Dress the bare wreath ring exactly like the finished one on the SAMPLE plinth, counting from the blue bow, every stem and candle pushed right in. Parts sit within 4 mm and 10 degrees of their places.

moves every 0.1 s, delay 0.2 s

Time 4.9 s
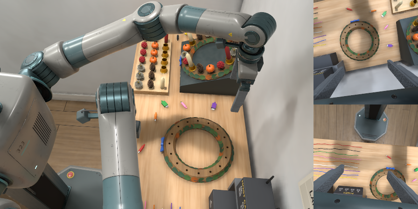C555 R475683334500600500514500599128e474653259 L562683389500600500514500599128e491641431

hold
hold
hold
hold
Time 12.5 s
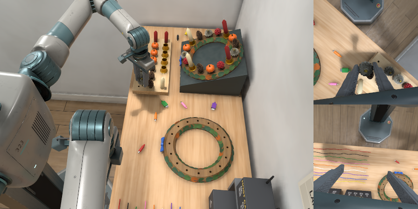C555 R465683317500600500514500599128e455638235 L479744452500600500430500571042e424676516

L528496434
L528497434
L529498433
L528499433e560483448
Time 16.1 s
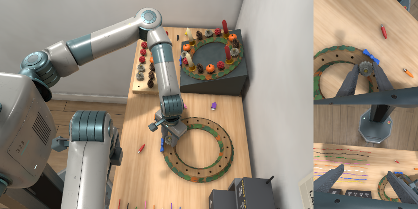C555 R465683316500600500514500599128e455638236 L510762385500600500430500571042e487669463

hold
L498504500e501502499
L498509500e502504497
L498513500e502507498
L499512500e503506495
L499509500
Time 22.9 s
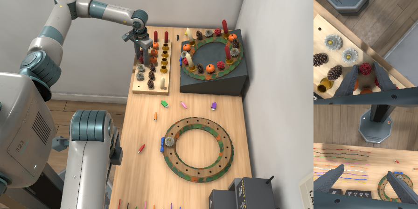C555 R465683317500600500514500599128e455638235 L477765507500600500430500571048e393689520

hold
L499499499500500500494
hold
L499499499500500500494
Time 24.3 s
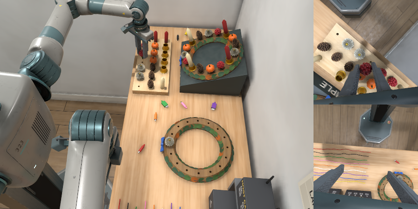C555 R465683317500600500514500599128e455638235 L479747500500600500429500570034e395688520

L516489429499492500500
L517493428499491500500
L517496427499491500500
L517498427499491500500
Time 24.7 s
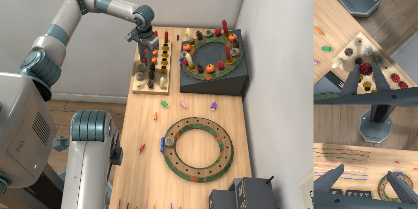C555 R465683317500600500514500599128e455638235 L484741479500600501423499564034e408682519

L517499426499492500500e563473479
L518499426499492500500e565473475
L518499426499492500500e566472470
L517499426499491499500e566473464
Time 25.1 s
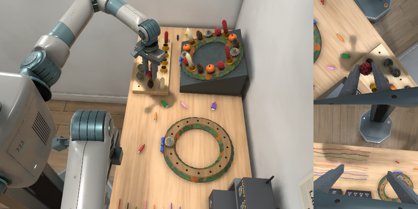C555 R465683317500600500514500599128e455638236 L489741459500600501418499557034e426674515

L517499427499491499500e565478460
L518498427499491499500e564478455
L518498427499491500500
L517499427499492500500
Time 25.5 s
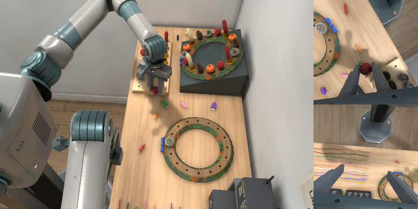C555 R465683317500600500514500599128e455638236 L496741433500600501412499548034e447666505

L517499427499492500500
L517499427499492499500e553486441
L517499426499491499500
L517499426499491499500
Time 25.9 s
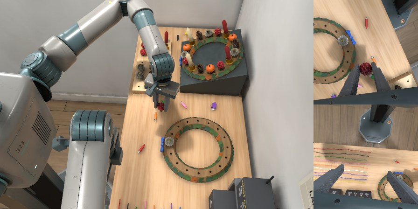C555 R465683317500600500514500599128e455638236 L502741410499600501408499540034e466660489

L517499427499491499500
L517501429500492500500
L514505440
L511509453e523503454
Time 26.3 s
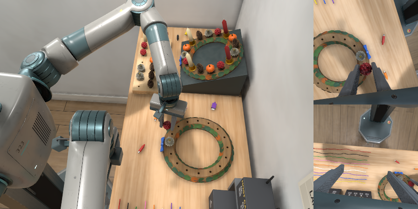C555 R465683316500600500514500599128e455638236 L508741387499600500405499530034e481656469

L506509472499499499500
hold
hold
hold
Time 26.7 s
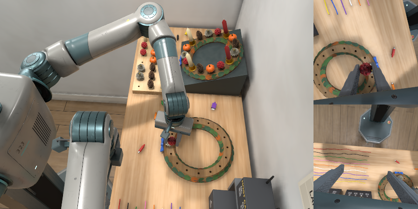C555 R465683316500600500514500599128e455638236 L511743373499600501404499527034e490657453

hold
L499499499
L499506499
L498517499
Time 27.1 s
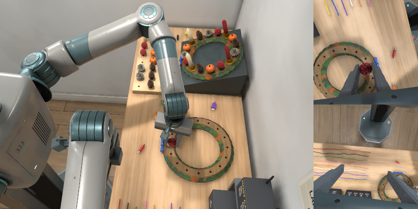C555 R465683316500600500514500599128e455638236 L511743373500600500404500527034e490657453

L498528500
L498535500
L499534500
L499530500
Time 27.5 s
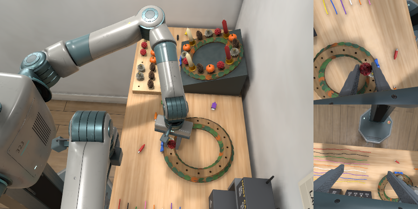C555 R465683316500600500514500599128e455638236 L511749372500600500404500527034e491659452

L499524500
L498519500
L499513500
hold
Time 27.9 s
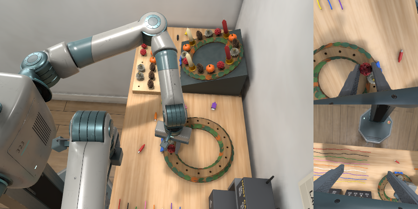C555 R465683316500600500514500599128e455638236 L511759372500600500404500527034e492665451

L499503500
hold
hold
hold
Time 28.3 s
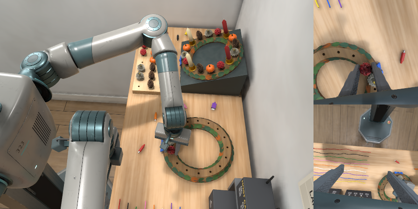C555 R465683316500600500514500599128e455638236 L511761372500600500404500527034e492668451

L499504500e501501498
L499509500
L499513500
L499512500
L499508500
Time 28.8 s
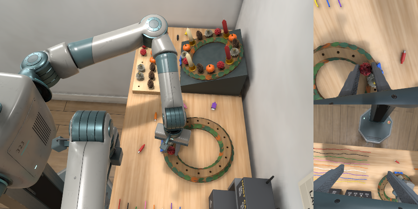C555 R465683316500600500514500599128e455638236 L511763372500600500404500527034e493668451

hold
hold
hold
hold
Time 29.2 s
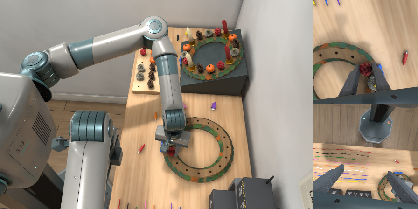C555 R465683316500600500514500599128e455638236 L511765372500600500404500527034e493669450

L498500500500500500514
L498499500500500500511
hold
L499495500
L499487500
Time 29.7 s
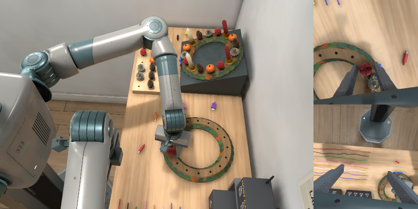C555 R465683316500600500514500599128e455638236 L511766372500600500404500527049e493670450

L499477500
L499460503
L498447508
L494445523500502500500e484469525
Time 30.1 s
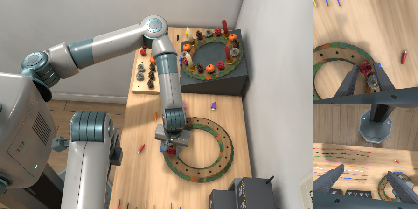C555 R465683316500600500514500599128e455638236 L511764372500600500404500527045e493668451

L490452540500504500500
L488466555500506500500
L487478565500507500500
L487487569501508501500
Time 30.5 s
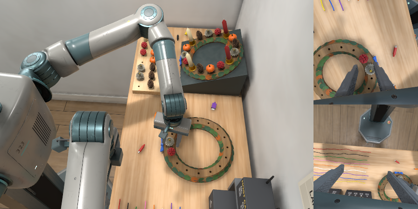C555 R465683316500600500514500599128e455638236 L510747378500600500404500528045e488659458

L487493571501508501500e460505557
L489496571501508501500e457508556
L490498571501508500500e454510554
L491499571501507500500e453513550
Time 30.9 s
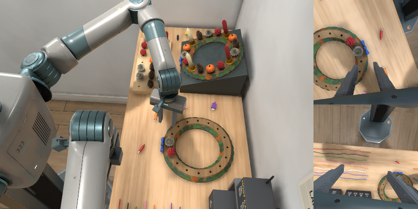C555 R465683317500600500514500599128e455638236 L507741399500600499407500536045e476658477

L492499571501507500500e451513547
L493499571501507500500e451514542
L494499571501508500500e451515538
L496500571501508500500e453516533
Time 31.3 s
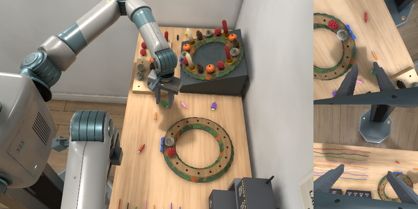C555 R465683317500600500514500599128e455638236 L504741421500600499410501544045e461662494

L497499572501508500500e453516530
L498499571501507500500e457516525
L499499572501507500500e460515521
L501499571501507500500
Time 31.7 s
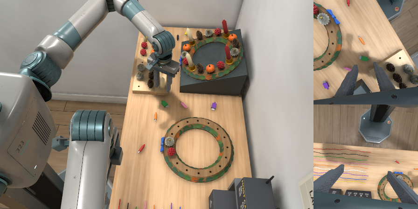C555 R465683317500600500514500599128e455638236 L503741444500600499414501552045e445667506

L502499571501508500500
L503499571501508500500
L503501569501507500500
L503505560501505500500
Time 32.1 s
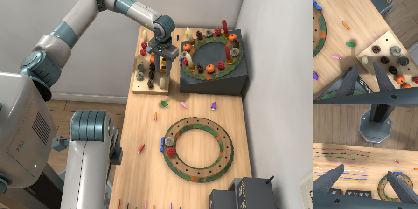C555 R465683317500600500514500599128e455638235 L504741464500600499418500557045e432672513

L502509546
L501508528
hold
L500501504
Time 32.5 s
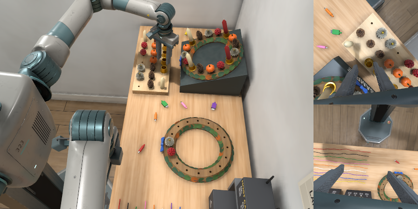C555 R465683317500600500514500599128e455638235 L505743487500600499423500563045e425675516

hold
hold
hold
L499513499
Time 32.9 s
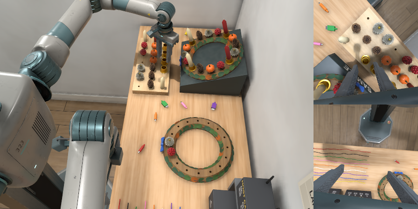C555 R465683317500600500514500599128e455638235 L505744491500600500423500564045e424676516

L499528499
L499541499
L499544500
L499539500
L498531499
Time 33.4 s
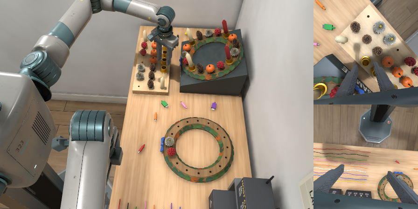C555 R465683317500600500514500599128e455638235 L505751491500600500423500564045e424677516

L499521499
L499513499
hold
L499502499
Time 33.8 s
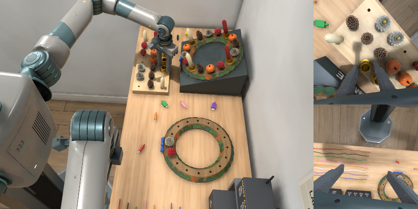C555 R465683317500600500514500599128e455638235 L505763491500600500423500564045e426678515

hold
hold
hold
L498498499500500500460
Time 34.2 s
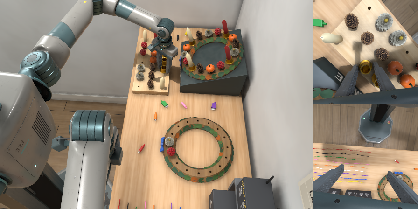C555 R465683317500600500514500599128e455638235 L506765491500600500423500564045e426678515

L499498499500500500460
L499498499500500500466
hold
hold
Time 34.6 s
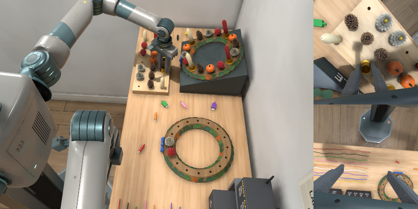C555 R465683317500600500514500599128e455638235 L505765491500600500423500564028e426678515

hold
L499482499
L499465498
L500447492
L500439483e504488498
L501442468500497500500e512485495
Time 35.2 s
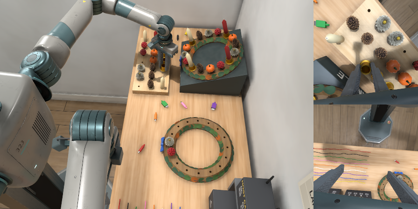C555 R465683317500600500514500599128e455638235 L506759490500600500423500564028e425678515

L503450454500494500500e520481492
L504461442500491500500
L505471435500490501500
L505479431500490501500
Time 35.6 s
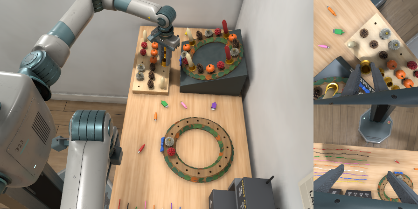C555 R465683317500600500514500599128e455638235 L506742481500600500421500561028e427674515

L505485429499490500500
L505489428499490500500
L504493427499489500500e545482473
L505496427499490500500e547481469
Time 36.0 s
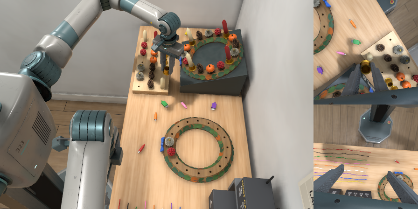C555 R465683317500600500514500599128e455638235 L509735459500600501414500551028e438668510

L505497427500490500500e548480465
L505498427499490500500e548483462
L505498427499489500500e547483459
L505498427499489500500
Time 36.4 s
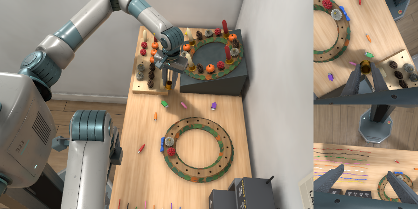C555 R465683317500600500514500599128e455638236 L511734437500600501409499541028e452662501

L505499427499490499500
L505499427500490499500
L505499427500490499500e543488446
L505498427500490500500e541487442
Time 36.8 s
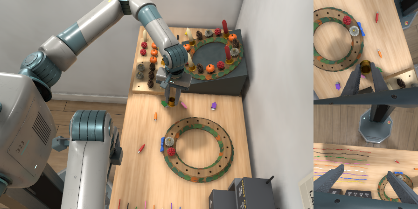C555 R465683317500600500514500599128e455638236 L513734414500600500405500530028e467657488

L505498427499490500500
L505500427499490500500
L505502427499490500500
L505507428499490499500e531500434
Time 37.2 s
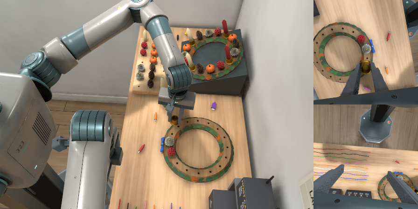C555 R465683316500600500514500599128e455638236 L515734391499600501402499519028e480653470

L505513432499490499500e527503437
L503521447
L502526463
L501520481
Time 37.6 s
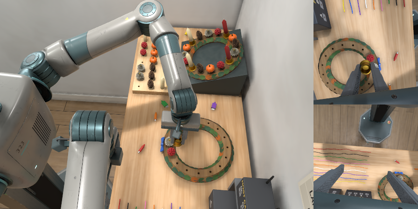C555 R465683316500600500514500599128e455638236 L517737369499600500400499508028e490652450

L500512492500499500500
hold
L498500500500500500500
hold
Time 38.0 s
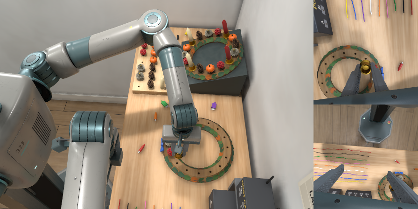C555 R465683316500600500514500599128e455638236 L518743362500600500400500506028e494656441

hold
L499521500
L499542500
L499549500
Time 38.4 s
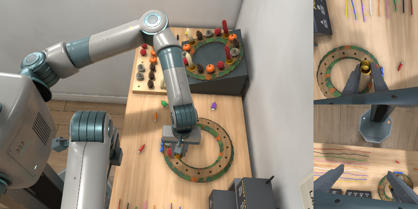C555 R465683316500600500514500599128e455638236 L517743362500600500400500506028e494656441

L500539500
L499525500
L498517500
hold
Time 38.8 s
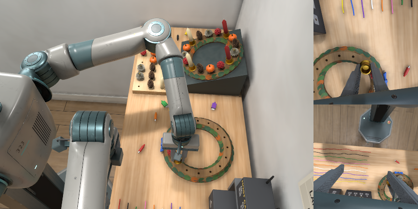C555 R466683316500600500514500599128e455638236 L518757362499600500400499506028e496663440

L499505501
Le501500496
L499501500
hold
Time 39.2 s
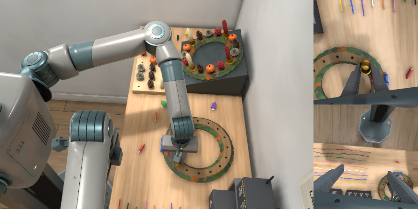C555 R465683316500600500514500599128e455638236 L517760362500600500400500506028e496666440

hold
hold
hold
hold
L498499501
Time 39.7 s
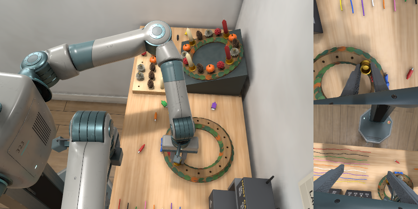C555 R465683316500600500514500599128e455638236 L518761362500600500400500506028e496665439

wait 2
L498504501
L499509500
L499512500
L499512500
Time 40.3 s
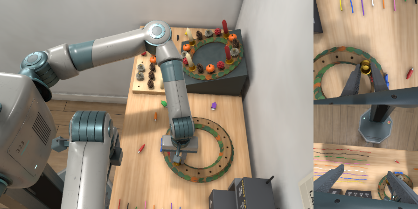C555 R465683316500600500514500599128e455638236 L517761362500600500400500506028e496665440

hold
hold
hold
hold
